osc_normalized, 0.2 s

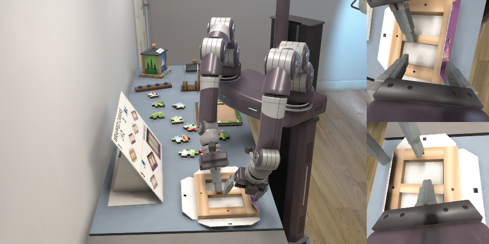R 410 179 836, 26 59 -76, 91 -40 0, 0. L 394 275 860, -6 -51 -86, -80 54 -27, 94. Base. Camera 1219 1126 1692, -52 -74 -43, -81 59 -3

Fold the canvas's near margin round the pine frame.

[0.000, 0.000, 0.000, 0.000, 0.000, 0.000, 0.99, 0.038, -0.019, -0.055, 0.000, 0.000, 0.000, -1.00, 0.000, 0.000, 0.000]
